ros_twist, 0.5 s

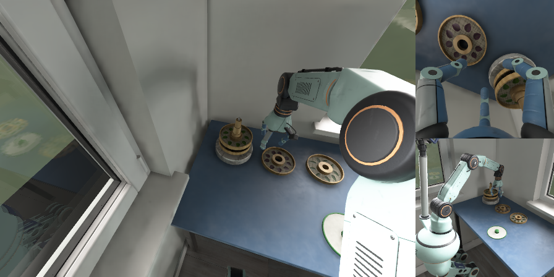R 549 89 921, 0 0 -100, 0 100 0, 74, tips 0 -44 147, 39 23 146, -39 23 146. Base. Camera 53 229 1437, 64 16 -75, 24 -97 0

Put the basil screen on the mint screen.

twist: {linear: {x: 0.005, y: -0.092, z: -0.075}, angular: {x: 0.00, y: 0.00, z: 0.69}}
gripper: {position: 0.074}
thumb: {thumb_x: 0.000, thumb_y: 0.000, thumb_z: 0.000}
index: {index_x: 0.000, index_y: 0.000, index_z: 0.000}
middle: {middle_x: 0.000, middle_y: 0.000, middle_z: 0.000}
cmd_vel: {linear: {x: 0.000, y: 0.000}, angular: {z: 0.000}}
